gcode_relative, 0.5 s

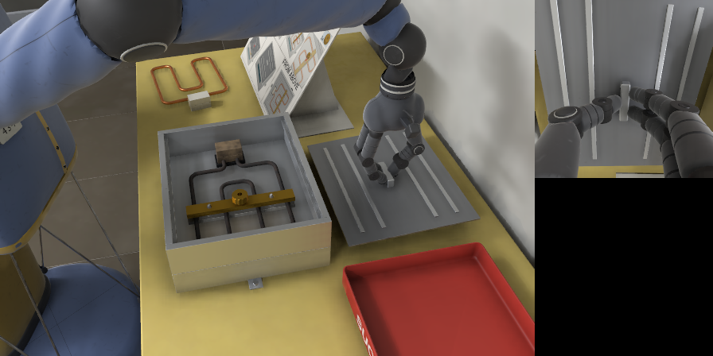R 913 -41 880, 0 0 -100, -96 -28 0, 7, tips 0 -14 175, 15 16 178, -15 16 178. Camera 795 -886 1580, -11 75 -65, 99 10 -5

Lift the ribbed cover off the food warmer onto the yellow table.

G91 G1 X0.7 Y3.2 Z-27.5 A-0.3 B2.9 C0.0 S0.0
